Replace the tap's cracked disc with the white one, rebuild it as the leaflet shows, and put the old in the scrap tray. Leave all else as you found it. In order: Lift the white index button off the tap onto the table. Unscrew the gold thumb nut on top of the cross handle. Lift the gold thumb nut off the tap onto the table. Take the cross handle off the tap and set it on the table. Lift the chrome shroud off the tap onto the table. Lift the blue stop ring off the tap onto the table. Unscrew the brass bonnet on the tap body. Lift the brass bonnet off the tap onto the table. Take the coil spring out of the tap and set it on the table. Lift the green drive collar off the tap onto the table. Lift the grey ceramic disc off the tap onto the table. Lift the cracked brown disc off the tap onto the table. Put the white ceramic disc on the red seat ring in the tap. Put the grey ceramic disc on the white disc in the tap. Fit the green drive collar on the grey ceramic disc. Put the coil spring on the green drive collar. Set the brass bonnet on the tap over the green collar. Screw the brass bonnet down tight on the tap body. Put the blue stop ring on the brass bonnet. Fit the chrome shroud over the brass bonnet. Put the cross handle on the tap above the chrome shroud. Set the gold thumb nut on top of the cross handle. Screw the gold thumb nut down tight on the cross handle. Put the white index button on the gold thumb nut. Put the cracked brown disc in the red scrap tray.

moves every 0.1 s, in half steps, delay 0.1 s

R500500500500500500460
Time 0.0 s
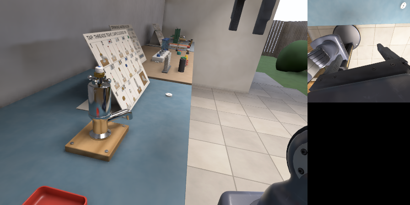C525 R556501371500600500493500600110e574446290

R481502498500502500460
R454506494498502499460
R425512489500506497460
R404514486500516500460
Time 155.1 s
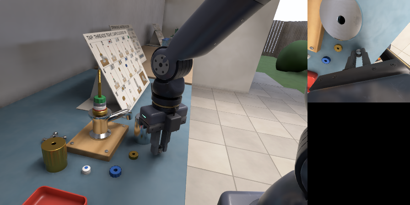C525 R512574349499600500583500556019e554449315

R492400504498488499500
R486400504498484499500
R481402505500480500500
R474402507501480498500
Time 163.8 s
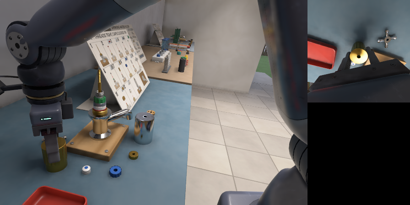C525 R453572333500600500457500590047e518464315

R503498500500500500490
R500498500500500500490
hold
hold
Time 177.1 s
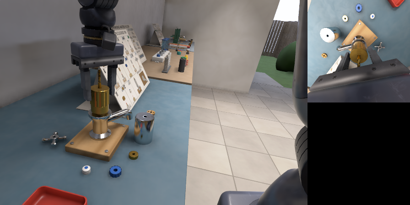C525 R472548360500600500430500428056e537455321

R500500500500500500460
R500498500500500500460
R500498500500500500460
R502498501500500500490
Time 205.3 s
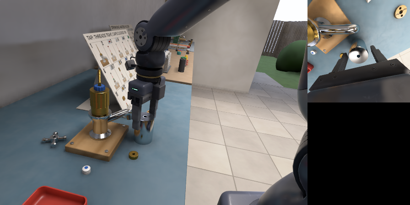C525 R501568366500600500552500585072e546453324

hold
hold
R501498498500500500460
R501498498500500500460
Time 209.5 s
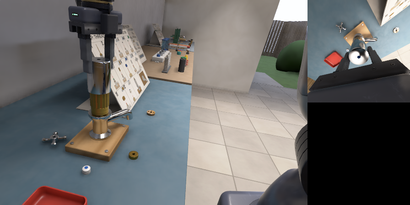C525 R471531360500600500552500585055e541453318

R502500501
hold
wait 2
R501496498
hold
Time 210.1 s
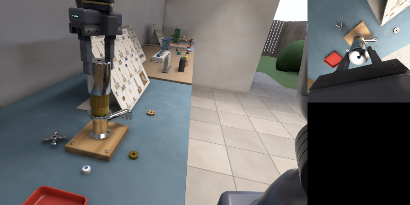C525 R471531360500600500552500585055e541453318

R503498500
hold
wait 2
R500514500
R500532500
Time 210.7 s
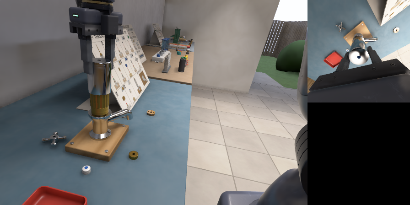C525 R471531360500600500552500585055e541453318

R501540498
R501540498
R501536498
R503530500
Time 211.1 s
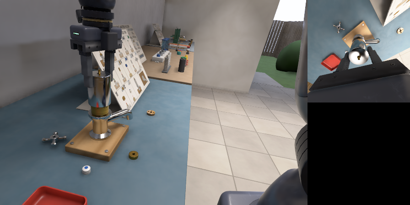C525 R471541360500600500552500585055e538454320

R502522501
R500516500
hold
R501500498
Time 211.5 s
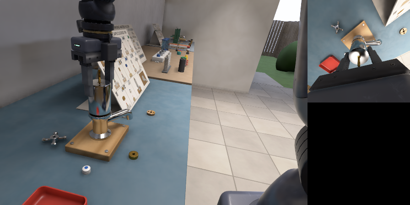C525 R471545360500600500552500585055e537455320

hold
hold
R502504501
R502508501
R500510500
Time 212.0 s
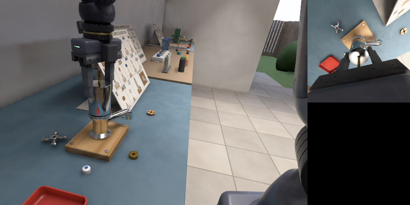C525 R471545360500600500552500585055e537455320

R500514500
R500520500
R500524500
hold
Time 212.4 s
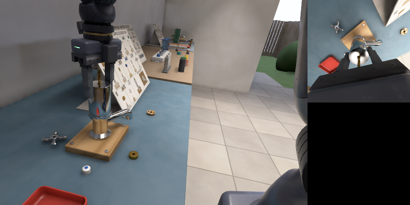C525 R471546360500600500552500586055e537455321

hold
R502514501
R502506501
R502498501
R502492501
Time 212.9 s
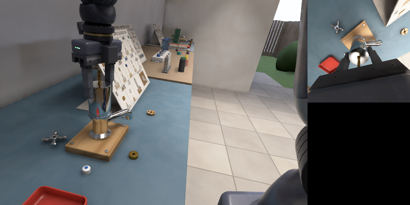C525 R471546360500600500552500586055e537455320

R502490501
hold
hold
R502490501500500500513
hold
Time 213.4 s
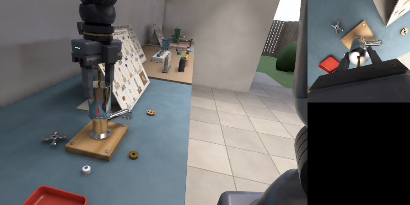C525 R471546360500600500552500586058e537455320

hold
hold
R501488498
R501462498
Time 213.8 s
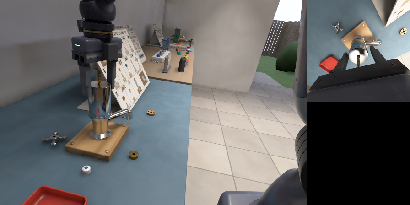C525 R471545360500600500552500586068e538455320

R500434500
R498414499
R485418496
R462436493
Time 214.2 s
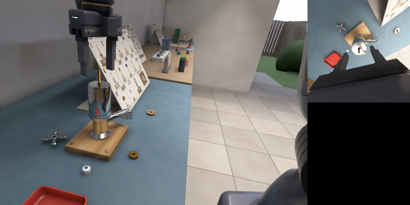C525 R470527360499600500552500586068e541453318

R437472489500498500500
R418506484500494500500
R416540484500492500492
R429566487500494500500
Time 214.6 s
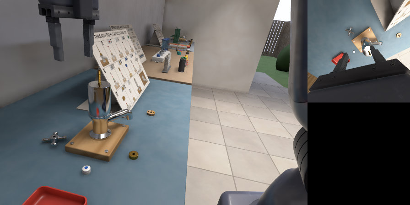C525 R454527357500600500549500587068e529459321

R446582488500494500500
R462592490500494500500
R474598495500494500500
R482598496500492503500
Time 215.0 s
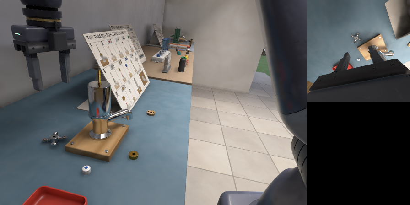C525 R444546355501600500545499589060e518467323

R488600496500492503500
R492598497
R497592498500496500500
R500572500
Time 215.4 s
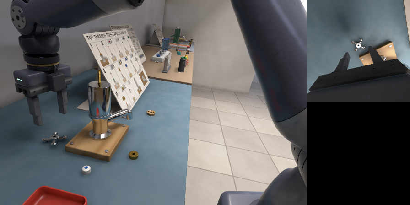C525 R442566354500600500541500591060e513472325

R503550500
R503520500
hold
hold
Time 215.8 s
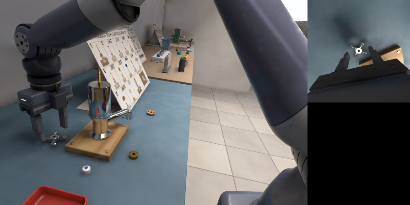C525 R442575354500600500540500591060e509476326

hold
R502516501
R502532501
R502532501
R501520498
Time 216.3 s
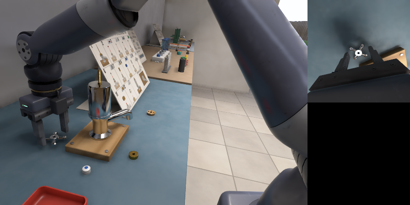C525 R442580355500600500540500591060e507478327

R501510498
hold
hold
R502500501500500500460
R502498501500500500460
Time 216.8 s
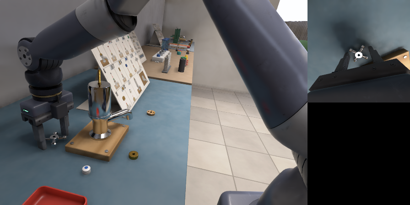C525 R441581355500600500540500591060e507479327

R502498501500500500460
R503500500500500500460
R503500500500500500460
R503498500500500500467
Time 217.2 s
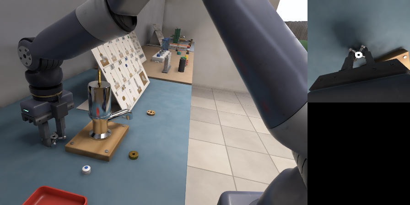C525 R442581355500600500540500591031e507479327

hold
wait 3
R500474500
R500448500500496500500
R503422500500488500500
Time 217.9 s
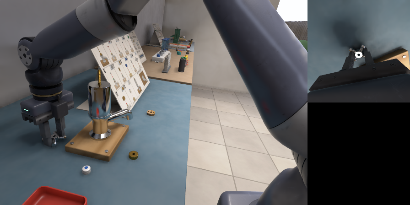C525 R442580355500600500540500591031e508478327

R504410501500480500500
R504410501500472500500
R507420501500468500500
R510424500500466500500
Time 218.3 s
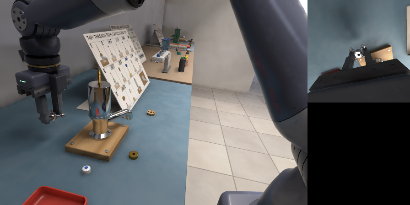C525 R442560355500600500524500597031e515470324

R512426501500466500500
R515426504500466500500
R518428504500466500500
R522428505500466500500
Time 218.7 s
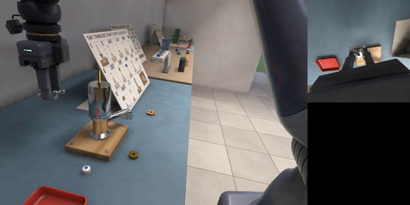C525 R445544355500600500498500600031e520465322

R528432504500466500500
R533434506498466499500
R541440507498466499500
R551450510500466500500
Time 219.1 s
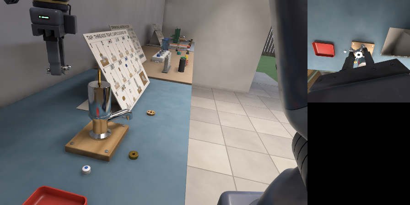C525 R450531356500600500475500597031e525461321

R561462510500466500500
R574478513500470500500
R577498512500474500500
R559518509500482500500
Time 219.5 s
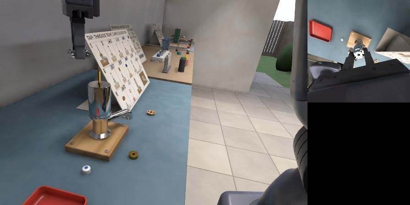C525 R463523359500600500452500588031e536455319

R533532506501492498500
R513532503
R504526501
R503514500
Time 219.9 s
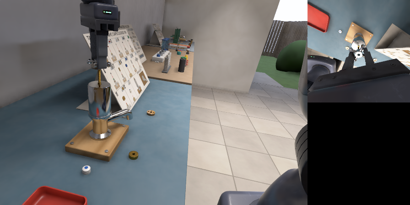C525 R471529360500600500445500583031e541453318

R501506498
hold
hold
R502516501
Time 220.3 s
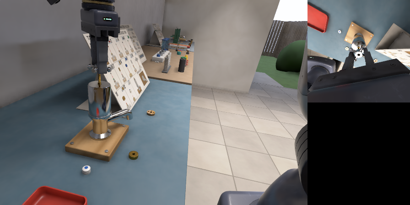C525 R471531360500600500445500583031e541453318

R502534501
R503534500
R503522500
R500510500
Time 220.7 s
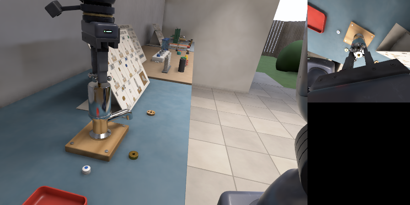C525 R472537360500600500445500583031e540454319

hold
hold
R503498500
R503498500500500500513
hold
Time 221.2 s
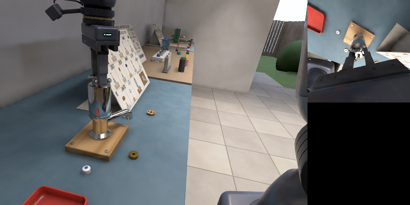C525 R472538360500600500445500583031e540454319

hold
hold
R500494500
R500468500
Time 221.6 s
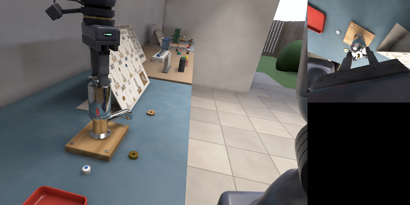C525 R472537360500600500445500583044e540454319

R504438498
R517428491500498500500
R536440480500494500500
R558476465500488500500
